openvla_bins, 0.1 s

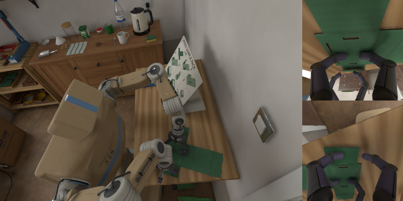R 71 353 872, 8 58 81, -94 -23 26, 43, tips 0 -29 131, 0 30 133. L 133 282 929, 2 86 51, 93 18 -33, 27, tips 0 23 128, 0 -21 128. Base. Camera 922, -16 -59 -79

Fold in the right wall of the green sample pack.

128 128 124 126 133 124 56 128 130 128 128 127 128 128 128 128 128 128 128 68 128 128 128 128 128 128 128 128 128
